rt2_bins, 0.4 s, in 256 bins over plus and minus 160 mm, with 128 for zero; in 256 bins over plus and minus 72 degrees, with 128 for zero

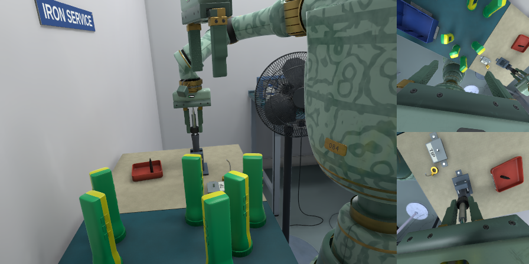R 353 -359 145, 0 0 -100, 95 -31 0, 26. L 411 -26 359, 0 0 -100, 0 -100 0, 110. Base. Camera 564 434 400, -26 -92 -31, -95 29 -7

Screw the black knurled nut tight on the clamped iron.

0 128 128 128 127 129 43 255 128 128 128 128 128 128 0 128 128 128
